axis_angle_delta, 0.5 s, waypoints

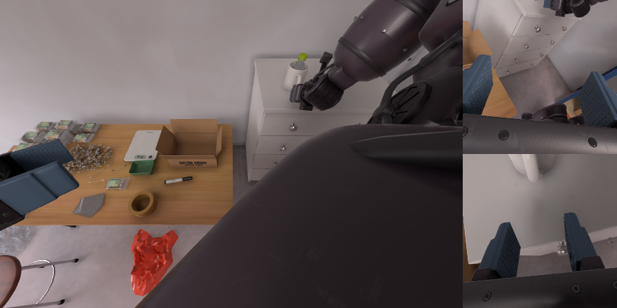R 441 -575 374, 49 -63 -60, -79 -61 0, 50. L 524 44 532, -1 -98 -21, -93 -7 36, 94. Camera 275 -50 719, 39 -40 -83, -71 -71 0

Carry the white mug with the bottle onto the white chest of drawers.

done
